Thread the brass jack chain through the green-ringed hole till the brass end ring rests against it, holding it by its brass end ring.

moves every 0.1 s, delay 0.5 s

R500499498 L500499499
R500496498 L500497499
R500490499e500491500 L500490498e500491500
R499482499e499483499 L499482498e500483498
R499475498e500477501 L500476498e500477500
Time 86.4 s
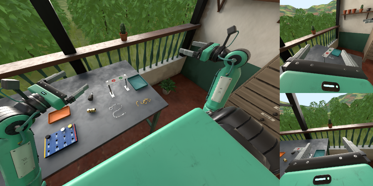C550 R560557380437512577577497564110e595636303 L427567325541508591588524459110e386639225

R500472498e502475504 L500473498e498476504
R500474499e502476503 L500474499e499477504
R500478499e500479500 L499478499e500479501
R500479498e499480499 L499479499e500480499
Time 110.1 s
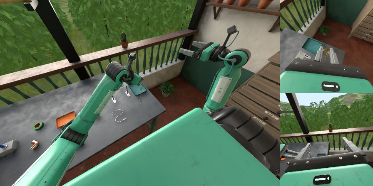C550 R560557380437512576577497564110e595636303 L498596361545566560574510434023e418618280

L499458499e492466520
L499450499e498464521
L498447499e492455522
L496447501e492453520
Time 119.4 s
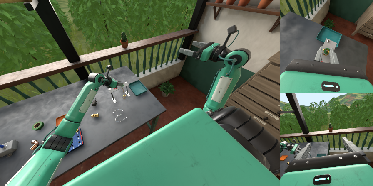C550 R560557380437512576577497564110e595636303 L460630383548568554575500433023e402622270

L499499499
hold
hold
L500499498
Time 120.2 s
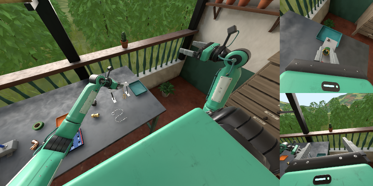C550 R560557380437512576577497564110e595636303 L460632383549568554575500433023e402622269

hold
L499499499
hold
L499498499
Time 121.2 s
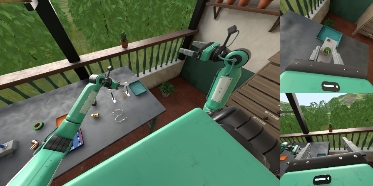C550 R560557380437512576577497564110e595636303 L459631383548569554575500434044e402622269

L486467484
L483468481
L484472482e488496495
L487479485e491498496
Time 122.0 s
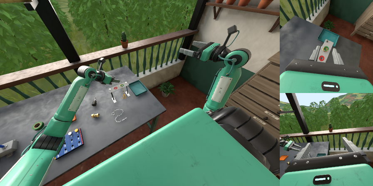C550 R560557379437512576577497564110e595636303 L452611375548569555575500434044e392617269

hold
hold
hold
hold
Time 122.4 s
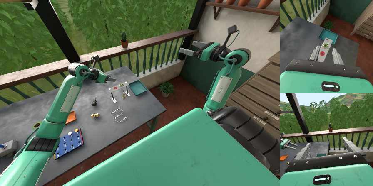C550 R560557380437512576577497564110e596636303 L450606371548569554575500434044e390616268

hold
hold
hold
hold
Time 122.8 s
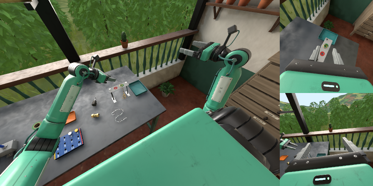C550 R560557380437512576577497564110e596636303 L450606372548569554575500433044e390616268

hold
hold
hold
hold
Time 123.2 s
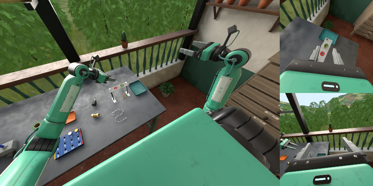C550 R560557380437512576577497564110e596636303 L450606372548569554575500433044e390616268

done
